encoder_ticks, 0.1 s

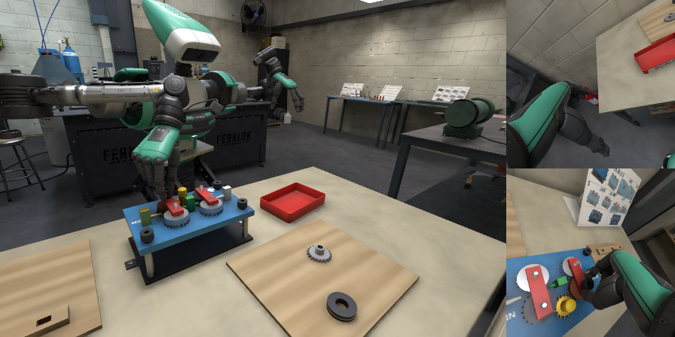R joints 142 82 -127 128 64 -106 109, 410 -393 139, -1 1 -100, 34 -94 -1, 9, tips 14 30 124, 17 62 126, 7 45 63, -10 41 56, -21 41 51. L joints 90 78 -45 139 84 -96 57, 378 227 253, 1 0 -100, -100 0 -1, 96, tips 15 12 123, 21 -106 124, 4 -106 125, -13 -107 122, -28 -104 102. Torso joints 231. Base. Camera 828 -694 383, -51 78 -36, 83 55 3
3665,2984,602,3505,2779,840,3284,9,14,30,124,17,62,126,7,45,63,-10,41,56,-21,41,51,3074,2934,1532,3630,3009,950,2701,96,15,12,123,21,-106,124,4,-106,125,-13,-107,122,-28,-104,102,231,0,0,2048

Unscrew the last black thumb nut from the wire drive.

3670,3138,640,3571,2704,979,2924,0,18,50,117,19,40,118,7,45,62,-10,43,55,-21,42,51,3074,2937,1532,3631,3009,953,2699,96,15,12,123,21,-106,124,4,-106,125,-13,-107,122,-28,-104,102,231,0,0,2048
